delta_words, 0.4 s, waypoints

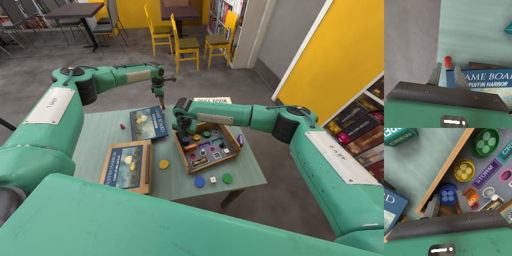R -33 594 405, 0 100 0, 92 0 -39, 41. L -189 582 681, 0 100 0, 12 0 -99, 31. Base. Camera 647, 0 78 62, 100 0 0

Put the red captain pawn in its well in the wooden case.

R down 7 close 2 L down 27 B500500500
